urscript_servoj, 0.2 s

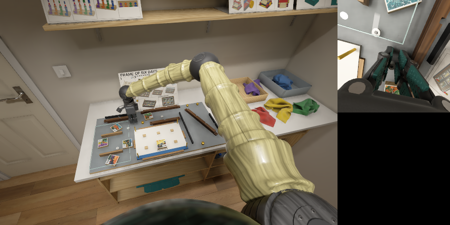R joints 95 21 54 76 104 59 -31, 865 -93 899, 0 0 -100, 98 -18 0, 15. Torso joints 797. Base. Head -24 44. Camera 125 -34 1649, 66 -29 -70, -41 -91 0
servoj([1.6641, 0.3741, 0.9508, 1.3289, 1.8233, 1.0316, -0.5364])
rq_move(221)
set_torso([0.797])
set_base([0.000, 0.000, 0.0000])
set_head([-0.4180, 0.7712])

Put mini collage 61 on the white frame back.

servoj([1.6569, 0.3719, 0.9499, 1.3226, 1.8216, 1.0277, -0.5388])
rq_move(255)
set_base([0.000, 0.000, -0.0001])
set_head([-0.4157, 0.7712])
